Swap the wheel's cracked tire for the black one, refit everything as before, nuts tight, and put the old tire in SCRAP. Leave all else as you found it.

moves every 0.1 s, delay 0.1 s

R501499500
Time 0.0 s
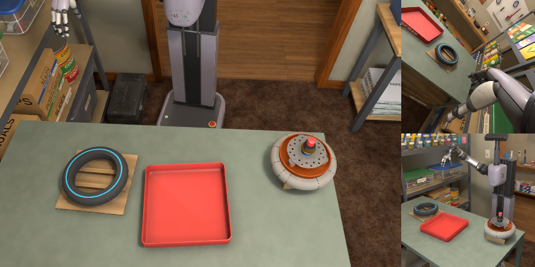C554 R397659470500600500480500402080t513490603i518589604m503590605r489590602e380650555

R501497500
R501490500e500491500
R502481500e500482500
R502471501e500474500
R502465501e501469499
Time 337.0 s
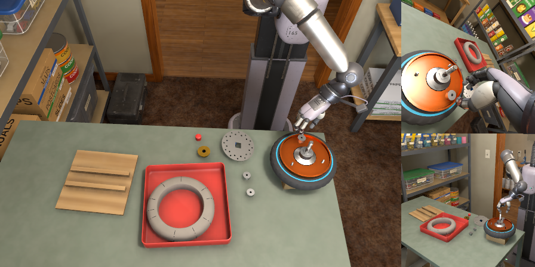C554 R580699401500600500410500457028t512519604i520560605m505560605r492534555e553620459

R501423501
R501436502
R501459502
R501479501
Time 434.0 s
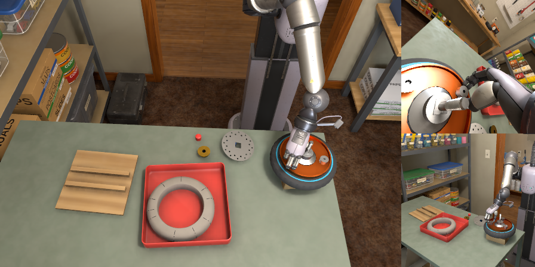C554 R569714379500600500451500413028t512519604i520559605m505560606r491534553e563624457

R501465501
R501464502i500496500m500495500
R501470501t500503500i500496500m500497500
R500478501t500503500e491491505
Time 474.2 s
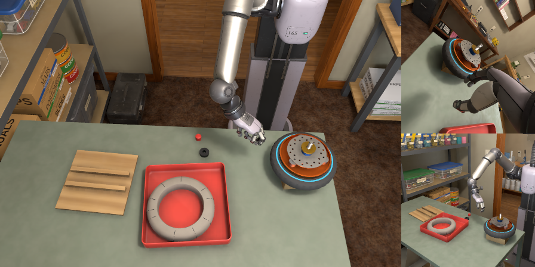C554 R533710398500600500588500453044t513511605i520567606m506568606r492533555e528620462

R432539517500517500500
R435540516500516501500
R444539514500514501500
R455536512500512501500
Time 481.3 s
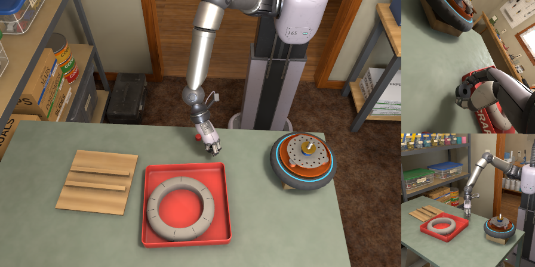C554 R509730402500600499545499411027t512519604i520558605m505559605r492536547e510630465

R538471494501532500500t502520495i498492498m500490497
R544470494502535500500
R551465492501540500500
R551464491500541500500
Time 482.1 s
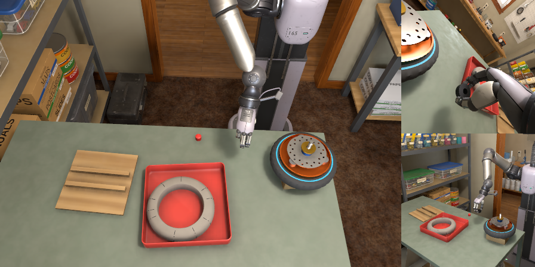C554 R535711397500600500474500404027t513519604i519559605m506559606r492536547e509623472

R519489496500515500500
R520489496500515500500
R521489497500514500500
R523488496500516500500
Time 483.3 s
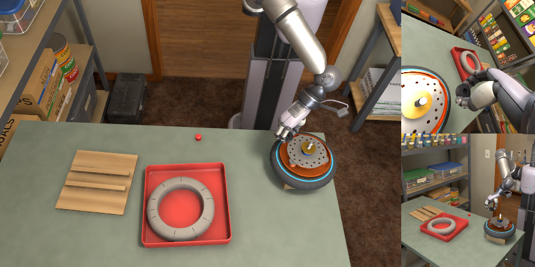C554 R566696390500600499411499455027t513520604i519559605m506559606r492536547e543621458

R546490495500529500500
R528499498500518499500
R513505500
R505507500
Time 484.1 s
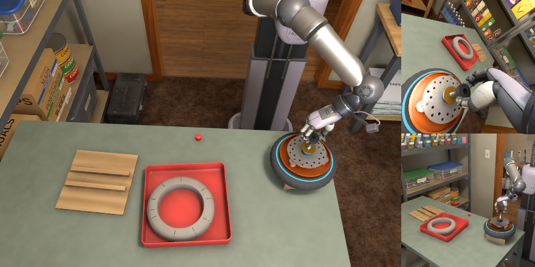C554 R581695387500600500401500487027t513520604i519559605m506559606r492536547e563634452

Rt501519495i500491498m499489496
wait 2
R500500500
R500501499
R500503499
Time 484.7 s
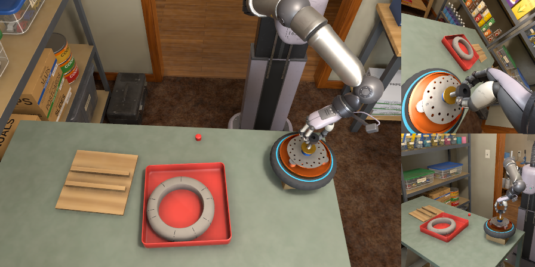C554 R581696387500600500401500487026t512519604i520558605m505559606r492536547e563634452

R501505500
R501506501
R501506501
hold
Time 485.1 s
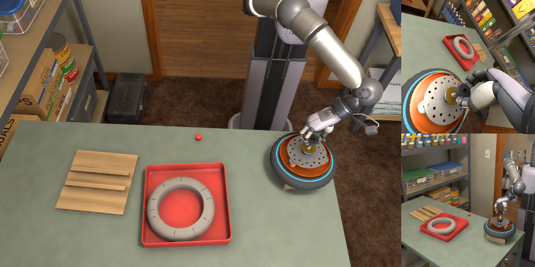C554 R581697387500600500401500487026t512519604i520558605m505559606r492536547e563635451

hold
hold
hold
R500506501
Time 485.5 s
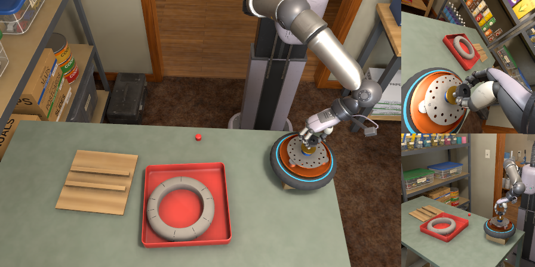C554 R581698387500600500401500487026t512519604i520558605m505559606r492536547e563635451

R500512502
R500513502
R501510501500501500500t501514496i499494498m500492497
R501506501500502500500t500505499i500498499m500497499
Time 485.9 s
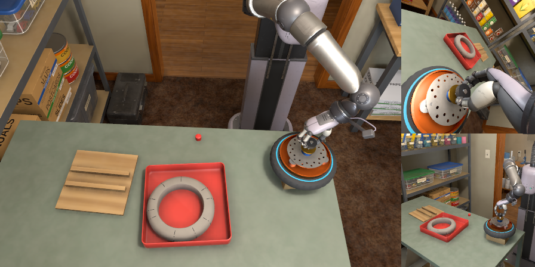C554 R581702387500600500401500487027t512519604i520558605m505559606r492536547e563636451

R501502501500500500500t500499500i500501500m500501500
R500500501500480500500t500498500i500502500m500502500
R500498501500457500500t500497500i500503500m500503500
R500498501500437500500t500496500i500504500m500504500e463458517
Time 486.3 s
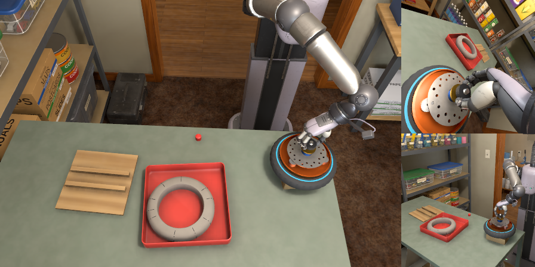C554 R581703387500600500402500479031t512517604i520560605m505561606r492536547e563637450

R500498503500428500500t500496500i500505500m500505500r500499504
R501498504500425500500m500503500r500498505
R501499504500424500500t500499500r500498506
R502499503500424500500r500499504
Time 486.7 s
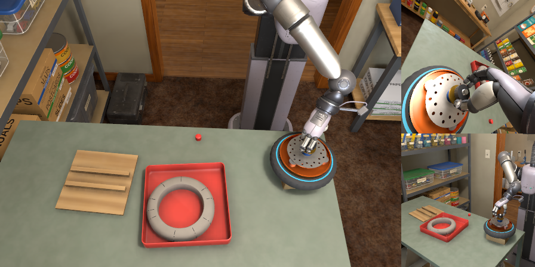C554 R580702387500600500444500417040t512513604i520565605m505566606r492534551e550625455

R501500503500424500500t500505500i499496500m500495499r500500504
R501499502500428500500t500506500i499495500r500500502
R500499501499434499500m500495500e438539498
R500499499499449499500t500505500i500499500m501500500
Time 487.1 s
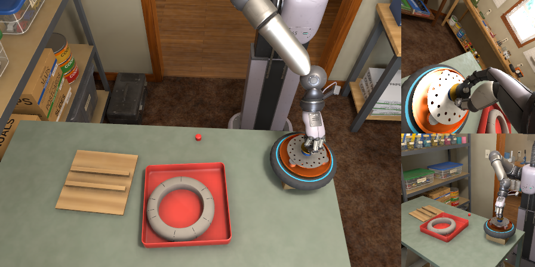C554 R581703388499600501522502402032t512517605i520562605m505562605r492534555e530625458

R499499499498468499500t501500500i501500500
R500499500499495500500t501505499i500498500m500497499r500500499e492507500
R501499501499522500500t501512497i499494499m499494498r500500497
R502499501500543501500t500508498i499496499m499496499
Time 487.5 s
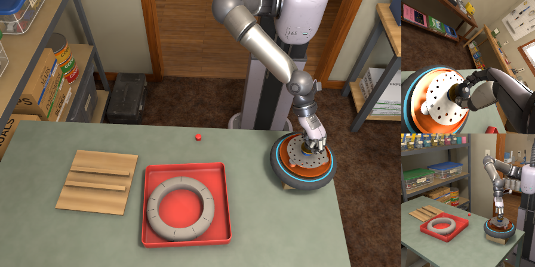C554 R580703387500600500550500414029t513519604i520562605m505561605r492534555e518635457

R502499501500559501500t501508498i499495499m500497499
R501499500499569500500t502510498m500496499r500500498
R501498500498574500500t502512497i499494499m500495499r500500498
R501498500498577501500t503514497i499493499m500494499r500500498
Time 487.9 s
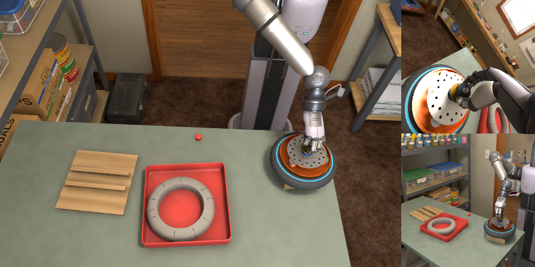C554 R581703387500600501491501400028t512520604i520561605m505560604r492534552e531626457

R501498499499577501500t503516496i499492499m500493498r500500498
R501499500499577501500t503518495r500500498
R501499500499577500500r500501498
R501499500499569500500t502511497i500496499m500497499r500500499
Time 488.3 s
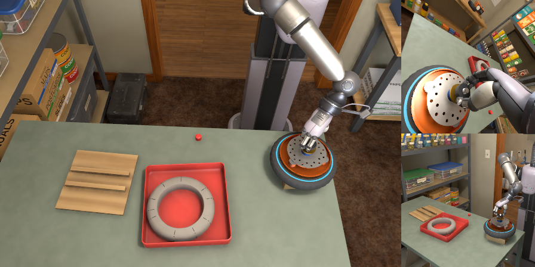C554 R581703387500600500420500439027t511520604i520559605m505559605r492534549e550627454

R501499500500549500500t501502500i500499500m500499500r500500501
R500499501500519500500t501499500i500502500m500501500
R500499501500483500500t502497500i500503500m500502500
R500499501500453500500t502497500i500504500m500503500
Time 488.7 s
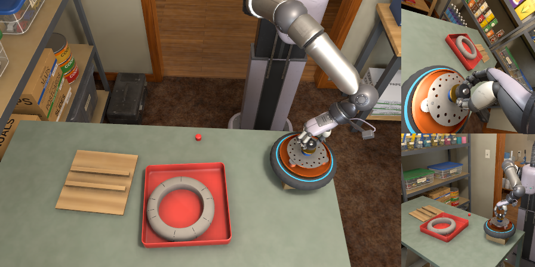C554 R581703387500600500401500483030t510518604i520561605m505560605r492534550e561637450

R500499502501435500500t501497500m500504500
R500499503501427500500
R500499503501424500500t500498500e444475517
R501499503500423500500t500499500
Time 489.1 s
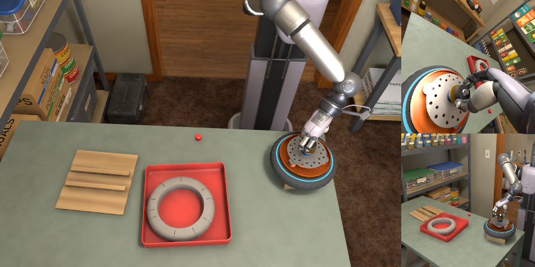C554 R580703387500600500433500426037t512514604i520564605m505564605r492534550e550628453

R501499503500423500500
R501499503500426500500t501506500i500495500m500496500r500500506
R501499502499431499500t501505500
R501499500499439499500t500505500i500495500m500496500e447537500
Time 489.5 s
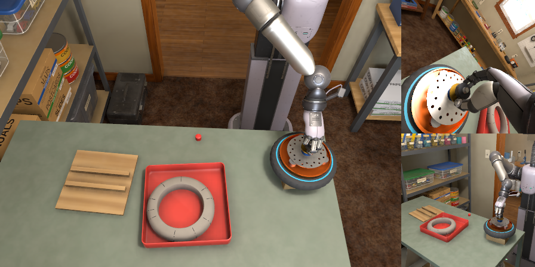C554 R581703387499600501509501400033t512516604i520562605m505562605r492534553e531626457

R500499500498455499500t500504500i500500499
Ri500498500e475529497
R500498501499501500500t501510498i499495499m500496499r500500498
R501499501500526500500t501516496i499490498m500493498
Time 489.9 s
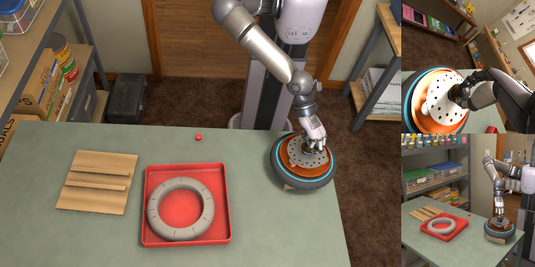C554 R580703387500600500553500415029t513519605i520561605m505561605r492534556e517636457

R502499501500547501500t500512497i499492498m500495498r500500497
R502499501500562501500t501512497i499491498m500493498
R502499500499570501500r500500498
R501499500498575500500t503514496i499490498m500492498r500500498
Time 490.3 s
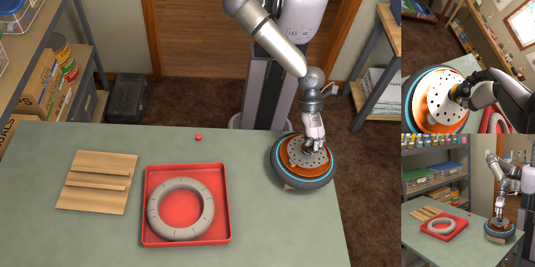C554 R581703387500600502507502400027t511520604i520560605m505560605r492534552e525630457

R501499500498576501500t504517496m500492498r500500498
R501499500499577501500t504520495i498490498m500491498r500500498
R501499500499577501500t504520494m500492498r500500498
R501499500499577500500t504521494r500500498
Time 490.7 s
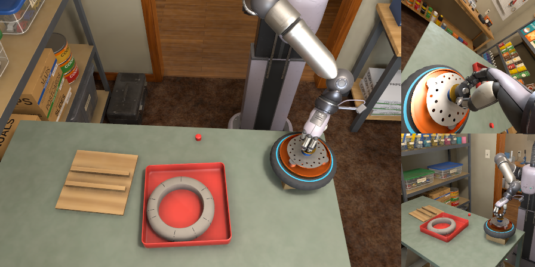C554 R581703387500600500432500427027t512519604i520558605m505558605r492534550e544628453

R501499501500565500500t502511498i500496499m500497499r500500499
R501499501500545500500t501500500i501500500m500500499r500500501
R501499501500512500500t501499500i501502500m500501500
R500499501500476500500t501497500i500503500m500502500
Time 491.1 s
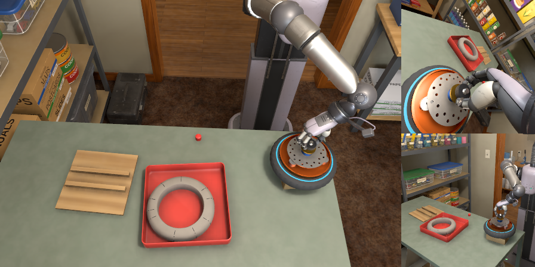C554 R581703387500600500401500483029t510517605i520559605m505559605r492534549e558638449

R500499501500448500500t501497500i500504500m500503500
R500499502501433500500t501496500i500504500m500505500r500500502
R501499503501426500500t501497500i500503500r500500503
R501499503500424500500t501499500r500500504
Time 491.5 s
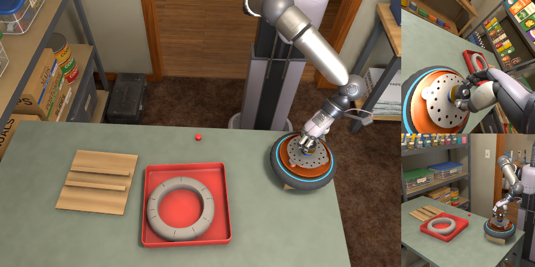C554 R580703387500600500422500437037t512513605i520563605m505563605r492534551e551632451

R502499503500424500500i500501500
R502499503500424500500r500500502
R501499503500427500500t500506500i500495500m500495500r500500502
R500499502499432500500
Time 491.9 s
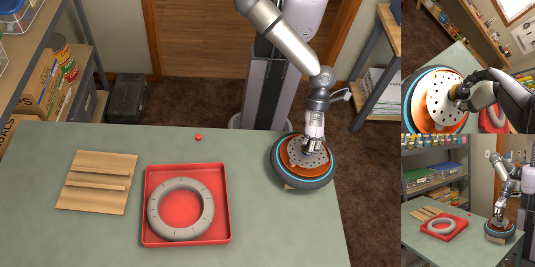C554 R581703387500600501494501400039t512513605i520564605m505565605r492534554e532628456

R500499500499441499500t500505500i499495500m500495500
R500499499498458499500t500505500i499500500m501500500
R501499500499475499500t501504499i499497499m500498499r500500499
R501498501499488500500t501511497i499493498m500495498r500500498
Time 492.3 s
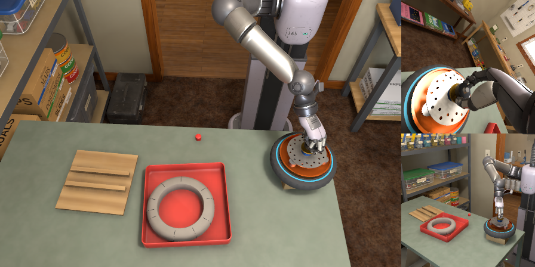C554 R580703387500600500551500414030t513519605i520562605m505561605r492534556e518636457

Rt501518495i499489498m500491497r500500497
hold
Rt500518495i499489498m500491498r500500498
Rr500500498
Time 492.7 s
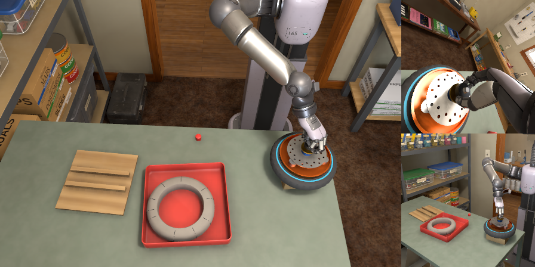C554 R580703387500600500557500418027t513520604i520560605m505559605r492534553e516638457

Rr500500498
Rt500519494m500492497r500500498
hold
R501499501500511500500r500500498
R501499501500528500500
R501499502500545500500
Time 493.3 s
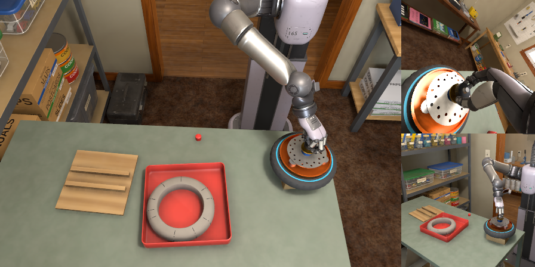C554 R580703387500600500555500417026t513520604i520560605m505559605r492534550e516638457

R501499501500559501500r500501498
R501499501499569500500
R501499500499574500500
R501499500498577500500
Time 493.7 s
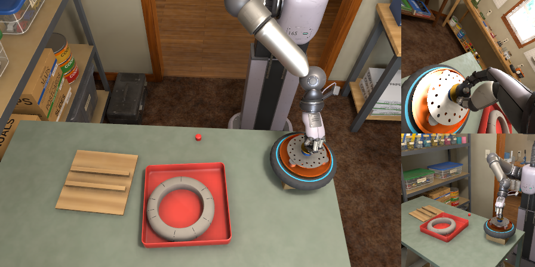C554 R581703387500600501504501400026t511521604i520560605m505559605r492535547e528628457

R500499500499577500500
R500499500499577501500
R500499500499577501500
R501499501500570500500t503513497i499495499m500495499r500501500
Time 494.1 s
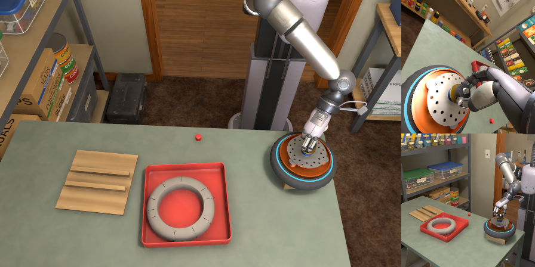C554 R581703387500600500428500430026t511519604i520558605m505558605r492535547e548629453

R501499501500551500500t501504500i500499500m500499500r500501500
R501499502500523500500t501499500i500502500m500501500r500499500
R500499502500486500500t501498500i500503500m500502500r500499500
R500499502500455500500t501497500i500504500m500503500
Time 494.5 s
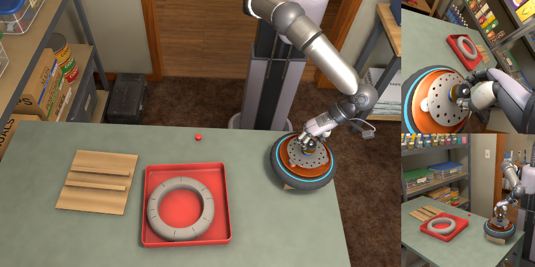C554 R581703387500600500401500484029t509518604i520559605m505560605r492536547e560639449

R499499502500435500500t501495500i500505500m500505500r500500501
R500499503500427500500t502496500r500499504
R501499503501424500500t502497500r500500505e443475517
R502499503501424499500t501499500r500499505
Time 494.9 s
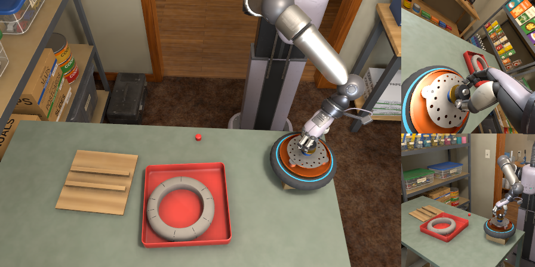C554 R580703387499600500424499434038t511513604i520565605m505565605r492535548e549630452

R501499503501424500500t501500500r500499504
R501499503500425499500t500506500i500495500m500495500r500499504
R500498502499430499500r500500502
R500498501499436499500t500505500i500495500m500495500
